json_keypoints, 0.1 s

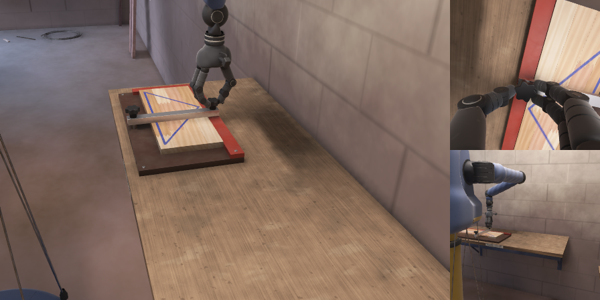R 774 18 910, -2 1 -100, -100 -2 2, 30, tips 0 -28 176, 15 25 177, -15 24 177. Base. Camera 202 -1236 1475, 39 79 -48, 90 -43 2
{"arm": {"points": [776.2, 17.5, 1029.6, 799.3, 18.8, 909.2, 749.1, 17.6, 910.0], "thumb": [0.0, -28.4, 175.9], "index": [15.2, 25.2, 176.7], "middle": [-15.2, 23.6, 176.9]}, "base": [0.0, 0.0, 0.000]}

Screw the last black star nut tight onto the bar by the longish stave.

{"arm": {"points": [775.8, 11.4, 1029.2, 791.6, 8.5, 908.9, 757.1, 16.5, 909.4], "thumb": [0.0, 2.5, 162.9], "index": [15.2, 5.9, 170.1], "middle": [-15.2, 3.4, 168.8]}, "base": [0.2, 0.0, 0.000]}
